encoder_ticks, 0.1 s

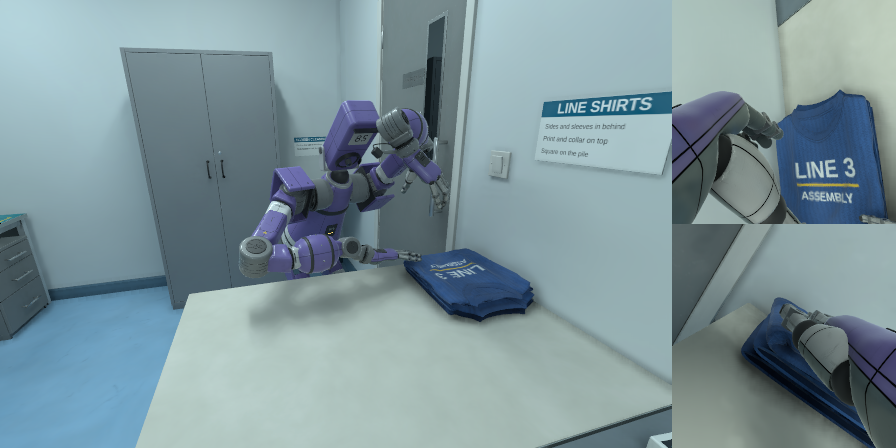R joints 95 49 -87 133 43 -28 23, 381 47 824, 13 42 -90, 26 86 44, 30, tips 55 104 74, 27 144 97, 4 153 102, -18 142 101. L joints 161 1 -99 65 97 -115 61, 512 15 1128, -35 37 -86, -92 -30 24, 96, tips 15 12 123, 21 -106 124, 4 -106 126, -12 -107 121. Torso joints 314. Base. Camera 1126 -679 1334, -80 52 -30, 55 83 -2
3130,2611,1057,3562,2536,1730,2309,30,55,104,74,27,144,97,4,153,102,-18,142,101,3884,2058,922,2786,3150,735,2737,96,15,12,123,21,-106,124,4,-106,126,-12,-107,121,314,0,0,2048

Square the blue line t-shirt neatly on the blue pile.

3115,2608,1051,3551,2522,1741,2305,30,56,103,74,27,143,97,4,153,102,-18,145,97,3884,2058,923,2786,3150,735,2737,96,15,12,123,21,-105,124,4,-106,126,-12,-106,122,314,0,0,2048
